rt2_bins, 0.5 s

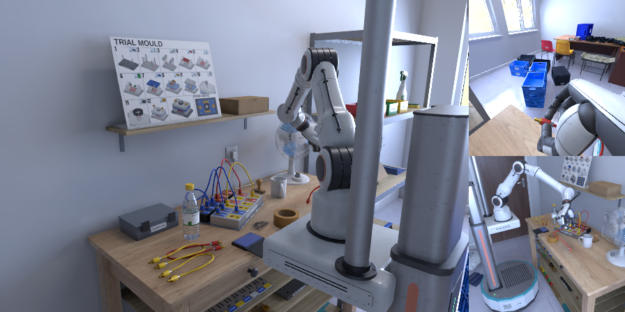R 421 -597 250, 16 -54 -83, -97 -26 -2, 0, tips 24 52 154, 26 80 156, 9 64 89, -14 61 80, -32 59 72. Base. Camera -325 842 641, 66 -71 -25, -74 -68 0

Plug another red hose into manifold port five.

0 136 149 183 128 128 128 255 128 128 128 128 128 128 128 128 128 128 128 128 128 128 128 128 128 128
